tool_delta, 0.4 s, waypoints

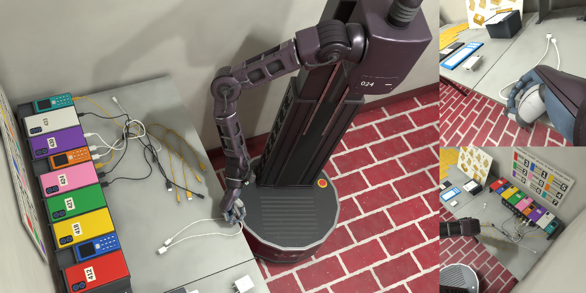R 241 1425 608, 54 62 -57, -81 19 -56, 0, tips 14 31 91, 16 43 92, 5 37 56, -8 35 50, -18 34 45. Base. Camera 1450, 11 84 53, 99 -12 0

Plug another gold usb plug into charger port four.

R500500500500500500516t500488499i498517499m500499505r500498504l500499503 B500500500
